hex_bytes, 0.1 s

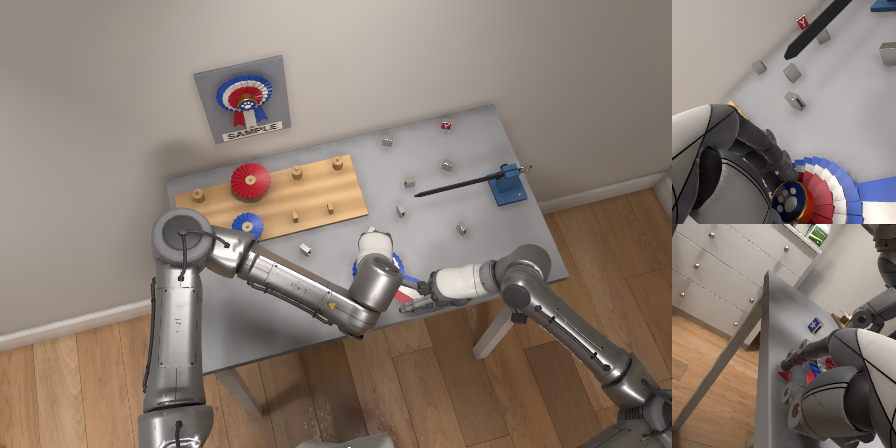R 196 1336 430, -25 97 0, -97 -25 0, 0, tips 27 86 102, 31 119 132, 6 44 70, -10 40 63. L 80 1288 498, 0 100 0, -1 0 -100, 34, tips 14 -26 134, 26 -75 135, 7 -76 135, -11 -43 71. Base. Camera 1328, -1 91 42, 100 1 0

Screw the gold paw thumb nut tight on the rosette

800800800800800800FFF80080080080080E8018008008008008008008008028127FE80081ED868007D97FD7FC80F7FB80081B7FA800800800800800800
